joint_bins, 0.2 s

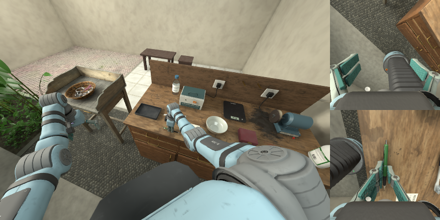R joints 36 7 49 6 -85 -49, 469 -271 20, 0 0 -100, 70 -71 0, 10. L joints 63 0 41 0 -104 0, 552 212 206, 0 0 -100, 0 -100 0, 120. Torso joints 448. Camera 91 -35 727, 60 -29 -74, -44 -90 0

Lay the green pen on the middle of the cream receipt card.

128 128 127 128 129 128 13 128 128 127 128 128 128 255 128
